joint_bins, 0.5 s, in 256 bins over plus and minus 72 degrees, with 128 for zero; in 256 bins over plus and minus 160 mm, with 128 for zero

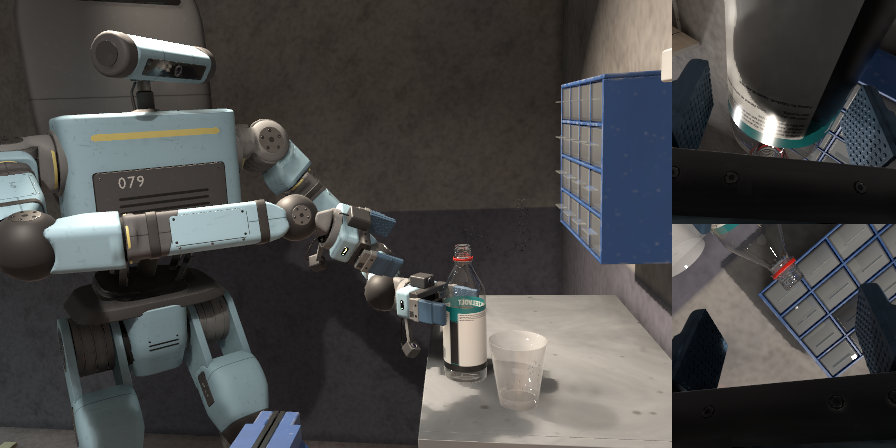R joints 76 7 -86 84 -118 24 -132, 621 221 1153, 30 87 -38, -72 47 50, 94. L joints 18 37 -35 105 -43 -48 81, 667 334 1029, 98 19 0, -19 98 0, 94. Torso joints 401. Camera 1451 -439 1376, -82 55 -17, 56 83 -6

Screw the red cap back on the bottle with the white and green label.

126 128 128 128 121 124 127 255 112 140 136 152 154 108 124 255 129
